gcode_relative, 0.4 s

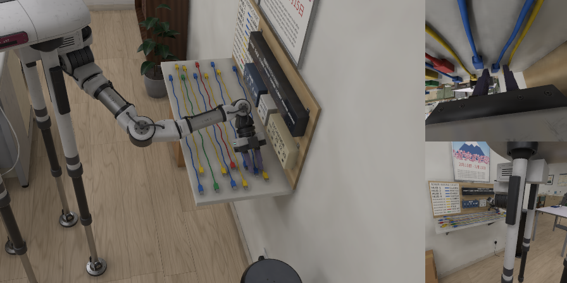R 637 -587 820, -11 -69 -71, 98 -18 1, 30. Base. Camera -211 -1331 1988, 47 55 -69, 81 -58 8

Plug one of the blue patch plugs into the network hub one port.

G91 G1 X0.0 Y0.0 Z0.0 A0.0 B0.0 C0.0 S0.0
